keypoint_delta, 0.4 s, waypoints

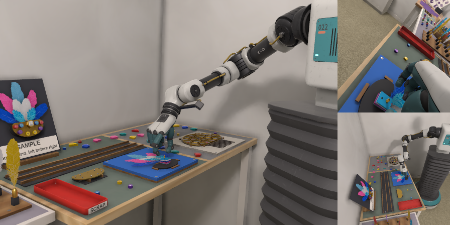R -7 342 1093, 1 100 -10, -54 -8 -84, 27, tips 16 19 109, 16 76 111, 7 44 66, -10 41 58, -22 40 53. Base. Camera 391, 1 18 98, 100 -4 0

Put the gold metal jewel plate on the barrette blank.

R465488480514499503481500504t498493503i500506503m500499508r500499506l501499504 B500500500
